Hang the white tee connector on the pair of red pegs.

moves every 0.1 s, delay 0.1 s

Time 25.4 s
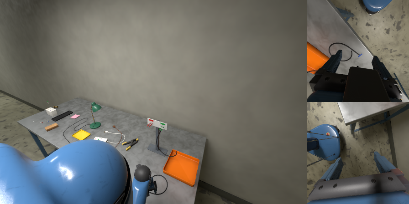C527 R578700299497598520558485580094e555665215 L492701346503599514403506478094e474666263

hold
L501493503502495498500
L502483509506486496493
L504472517509476493500
L506462525512468489489
L507458532513464485500
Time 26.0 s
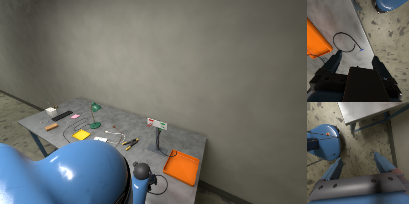C527 R578700299497598520558485580094e555665215 L493691351506596526413518453094e474666264

L508459537511463483487
L509462539509464481500
L509465541508465480495
L509468543507466479500
L510470544505467478496
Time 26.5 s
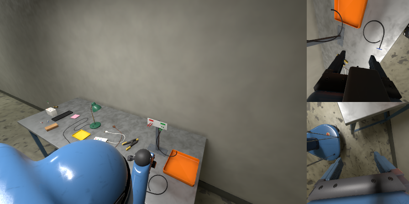C527 R578700299497598520558485580094e555665215 L499668375511585551481553417074e478667283

L511472545503467477500
L511475546501467476495
L511478546499468476500
L512481547497469476497
L512484545496471477500
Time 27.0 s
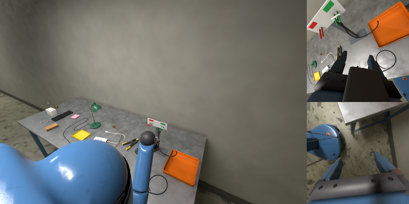C527 R578700299497598520558485580094e555665215 L505655401513579559555544429062e484661307

L511487541495473480500
L509491533495478484500
L507495524496484488500
L504498513498490493500
L501499505499496497497
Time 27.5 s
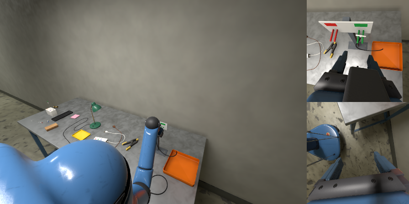C527 R578700299497598520558485580094e555665214 L509651417513580558586520453062e487654322

L500499500500500500497
L499499499500500500497
L500500499500500500500
hold
L500500500
hold
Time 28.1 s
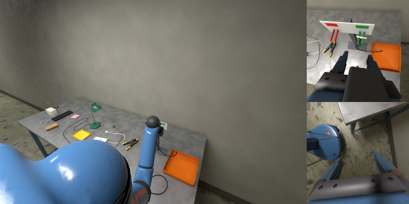C527 R578700299497598520558485580094e555665215 L509651417513581558586519454059e488653323

hold
L505501509500500500497
L510503519500500500492
L513506525
L514507527500500500489
L512506522
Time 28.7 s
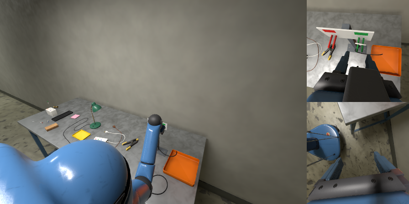C527 R578700299497598520558485580094e555665215 L514653426513581557587519454046e490649329

L509505515
L505503508
L502501503
hold
hold
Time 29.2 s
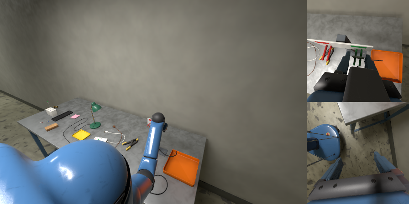C527 R578700299497598520558485580094e555665215 L517655432513581558586519454046e492647331

L500500500501500500460
L500500500500500500460
L500500500500500500460
L500499500500500500460
hold
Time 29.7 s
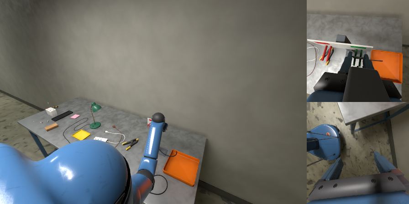C527 R578700299497598520558485580094e555665215 L517655433513580558586519454034e491647331

hold
hold
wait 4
L499498498
L498496496
L495496491
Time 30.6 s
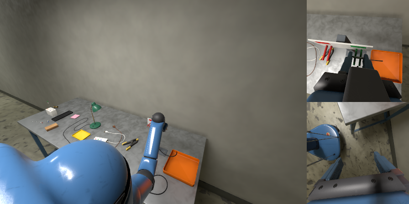C527 R578700299497598520558485580094e555665215 L517655432513580558586519454034e492647331

L492497486
L490498482
L488498481
L483498487
L478497496
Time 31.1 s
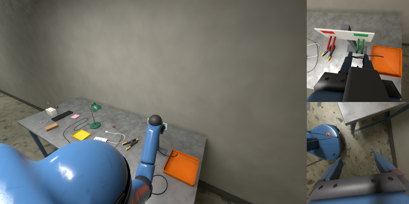C527 R578700299497598520558485580094e555665215 L512653424513580558586519454034e489651326

L471498505499499499500
L467499513499499498500
L467500517
L469501519499500499500
L478502519
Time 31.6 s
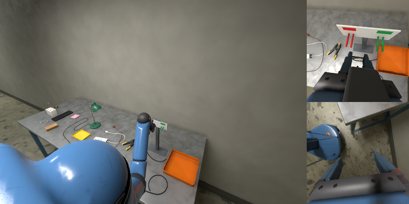C527 R578700299497598520558485580094e555665215 L494653430515581557587516454034e481649330

L489501516500499499500
L496500509
L499500503
hold
hold
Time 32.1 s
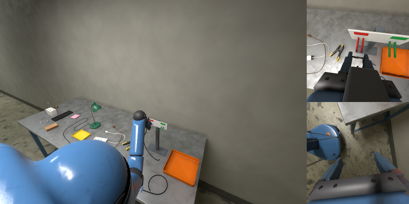C527 R578700299497598520558485580094e555665215 L491654435515581557588516455034e479647333

hold
hold
hold
hold
hold
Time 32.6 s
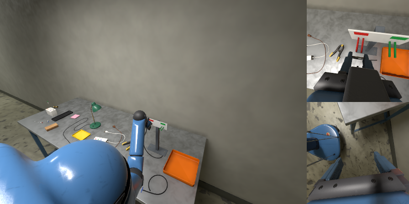C527 R578700299497598520558485580094e555665215 L491653435515581557588516455034e479647333

hold
hold
hold
hold
hold
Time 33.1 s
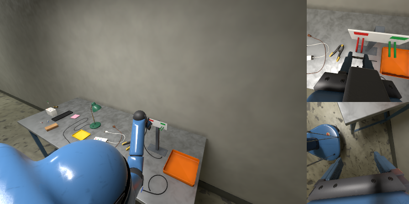C527 R578700299497598520558485580094e555665215 L491653435515581557588516455034e479647333

hold
L503500505
L507500510
L508500513
L508501514
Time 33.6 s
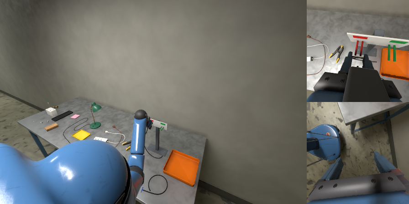C527 R578700299497598520558485580094e555665215 L493654439515581557588515455034e480645336

L507501513
L505502511
L503503507
L501502503
hold
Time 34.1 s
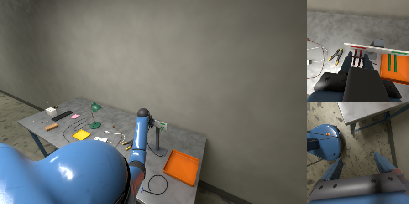C527 R578700299497598520558485580094e555665215 L495655444515581557588516455034e481642338

hold
hold
L500501500500500500516
hold
hold
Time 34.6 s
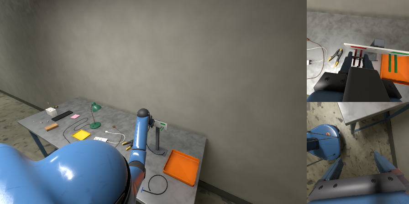C527 R578700299497598520558485580094e555665215 L495655444515581557588516455034e481642339

hold
hold
hold
L498498497500500500521
L496495493
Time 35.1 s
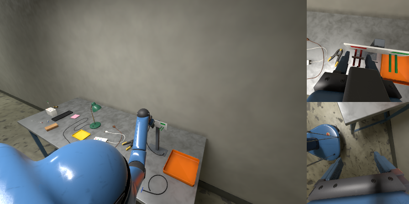C527 R578700299497598520558485580094e555665215 L495655444515581557588516455056e481642338

L492491484500500500521
L487487473
L482485465500500500510
L479484461
L480486463
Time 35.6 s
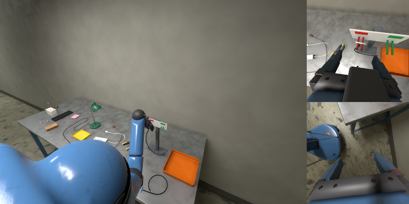C527 R578700299497598520558485580094e555665215 L487648428515581557588516455094e478649331

L485490470
L491494481
hold
L499499499
L500500500
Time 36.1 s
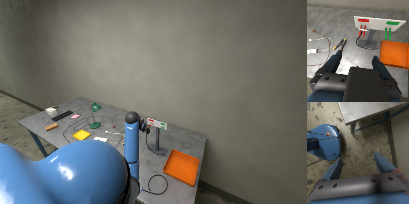C527 R578700299497598520558485580094e555665215 L483645419515581557588516455094e475651327

hold
hold
hold
hold
hold
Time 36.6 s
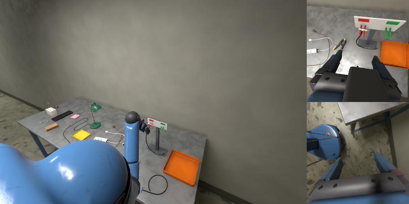C527 R578700299497598520558485580094e555665215 L483645419515581557588516455094e476651327

hold
hold
hold
hold
hold
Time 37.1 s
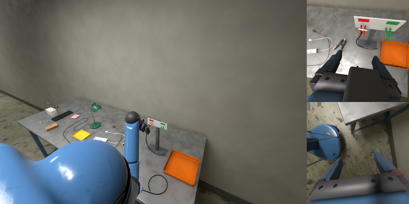C527 R578700299497598520558485580094e555665215 L483645419515581557588516455094e475651327

hold
hold
hold
hold
hold
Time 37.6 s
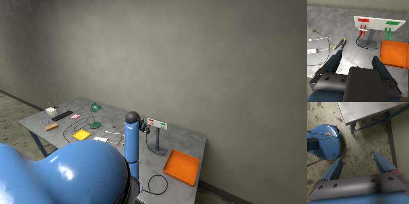C527 R578700299497598520558485580094e555665215 L483645419515581557588516455094e475651327

done
